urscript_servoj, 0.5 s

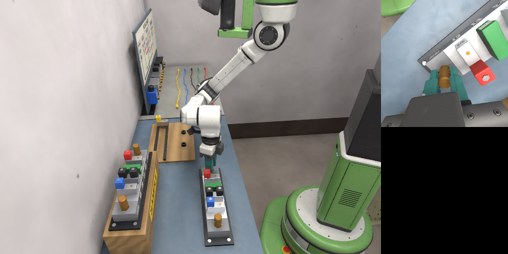R joints 3 42 -92 116 -135 108 108, 450 322 931, 0 -1 -100, 3 100 -1, 22. Torso joints 558. Base. Camera 212 954 1576, 37 -74 -56, -91 -41 -5
servoj([0.0480, 0.7311, -1.6069, 2.0178, -2.3632, 1.8803, 1.8909])
rq_move(197)
set_torso([0.558])
set_base([0.000, 0.000, 0.0000])

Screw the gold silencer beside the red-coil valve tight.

servoj([0.0608, 0.6895, -1.5842, 2.0224, -2.3988, 1.9101, 1.9780])
rq_move(156)
set_base([0.000, 0.000, -0.0003])
